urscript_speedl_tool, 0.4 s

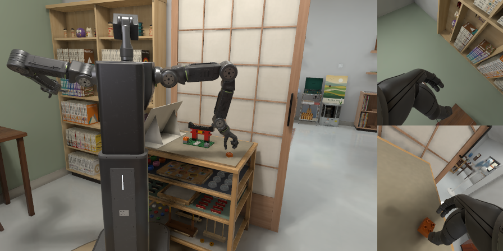R 268 506 1418, 0 100 0, 93 0 36, 41, tips 12 12 105, 20 66 105, 5 66 106, -9 34 55, -18 33 50. L -929 232 1625, -48 71 52, 48 71 -52, 41, tips 13 -12 104, 20 -66 105, 5 -66 105, -8 -33 55, -18 -33 50. Base. Camera 578, 1 25 97, 100 -3 0

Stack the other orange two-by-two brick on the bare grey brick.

speedl(in_tool([-0.001, -0.001, 0.050, 0.00, 0.00, 0.00]), a=5) # right
rq_move(124) # right
set_thumb([0.000, 0.000, 0.000]) # right
set_index([0.000, 0.000, 0.000]) # right
set_middle([0.000, 0.000, 0.000]) # right
set_ring([0.000, 0.000, 0.000]) # right
set_little([0.000, 0.000, 0.000]) # right
speedl(in_tool([0.000, 0.000, 0.000, 0.00, 0.00, 0.00]), a=5) # left
rq_move(125) # left
set_thumb([0.000, 0.000, 0.000]) # left
set_index([0.000, 0.000, 0.000]) # left
set_middle([0.000, 0.000, 0.000]) # left
set_ring([0.000, 0.000, 0.000]) # left
set_little([0.000, 0.000, 0.000]) # left
set_base([0.000, 0.000, 0.000])
